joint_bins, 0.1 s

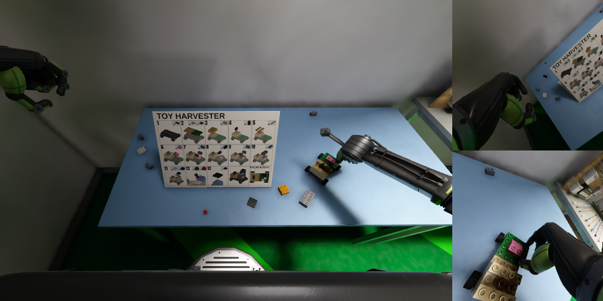R joints 42 63 -66 94 28 -69 92, 479 -447 808, -1 -1 -100, 65 -76 1, 16, tips 14 23 124, 15 64 125, 7 45 63, -10 43 56, -22 42 51. L joints 62 82 -28 118 88 -88 24, 402 360 1168, -1 -1 -100, -99 17 0, 12, tips 17 -28 106, 17 -66 107, 6 -44 74, -10 -40 66, -21 -39 59. Torso joints 458. Base. Head 0 54. Camera 94 1 1418, 59 0 -81, 0 -100 0

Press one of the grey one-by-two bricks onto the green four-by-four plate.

129 128 129 129 129 127 127 3 128 128 128 128 128 128 128 128 128 128 128 128 128 128 128 128 128 128 128 128 128 128 32 128 128 128 128 128 128 128 128 128 128 128 128 128 128 128 128 128 128 128 128 128
